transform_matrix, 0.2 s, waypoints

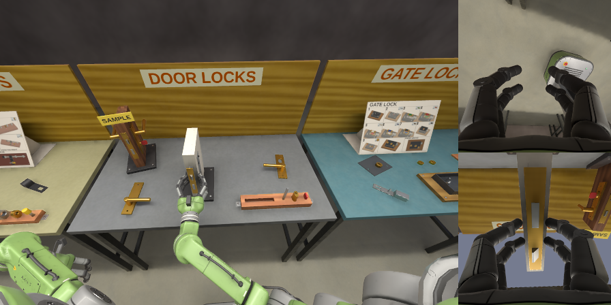R 550 121 173, 100 3 1, -3 100 -2, 36, tips 19 -27 146, 18 25 146, -18 24 146, -18 -26 146. L 277 542 -24, -7 -11 -99, 24 -97 9, 42, tips 18 29 147, 18 -29 147, -18 -29 147, -18 29 147. Base. Head -3 45. Camera 113 -3 761, 70 -3 -71, -5 -100 0
right matrix: 0.008 -0.029 1.000 0.550 -0.018 0.999 0.029 0.121 -1.000 -0.018 0.007 0.173; gripper: 0.036; thumb: 0.019 -0.027 0.146; index: 0.018 0.025 0.146; middle: -0.018 0.024 0.146; ring: -0.018 -0.026 0.146
left matrix: 0.968 0.241 -0.068 0.277 0.233 -0.966 -0.113 0.542 -0.093 0.094 -0.991 -0.024; gripper: 0.042; thumb: 0.018 0.029 0.147; index: 0.018 -0.029 0.147; middle: -0.018 -0.029 0.147; ring: -0.018 0.029 0.147
base: 0.000 0.000 0.000
head: -0.048 0.786

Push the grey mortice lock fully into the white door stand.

right matrix: 0.008 -0.029 1.000 0.529 -0.018 0.999 0.029 0.118 -1.000 -0.018 0.007 0.171; gripper: 0.033; thumb: 0.019 -0.024 0.146; index: 0.018 0.024 0.146; middle: -0.018 0.025 0.147; ring: -0.018 -0.024 0.146
left matrix: 0.968 0.241 -0.069 0.277 0.233 -0.966 -0.113 0.542 -0.093 0.093 -0.991 -0.024
